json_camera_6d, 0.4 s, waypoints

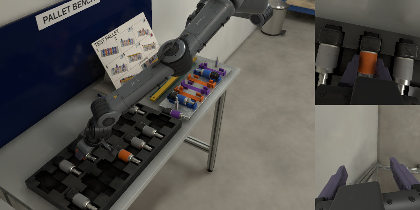R 233 -480 2033, -17 46 87, 87 48 -8, 94. L -284 181 1227, -43 49 76, 55 -52 65, 38. Base. Camera 948, 0 -78 -63
{"right": {"position": [0.233, -0.480, 2.033], "rotation": [0.458, -0.747, 0.482, 0.873, 0.481, -0.083], "gripper": 0.094}, "left": {"position": [-0.284, 0.181, 1.227], "rotation": [-0.719, -0.694, 0.046, 0.547, -0.523, 0.653], "gripper": 0.038}, "base": [0.000, 0.000, 0.000]}

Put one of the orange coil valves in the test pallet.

{"right": {"position": [0.233, -0.507, 2.012], "rotation": [0.458, -0.747, 0.482, 0.872, 0.482, -0.083], "gripper": 0.094}, "left": {"position": [-0.284, 0.154, 1.204], "rotation": [-0.718, -0.695, 0.045, 0.547, -0.523, 0.653], "gripper": 0.000}, "base": [0.000, 0.000, 0.000]}
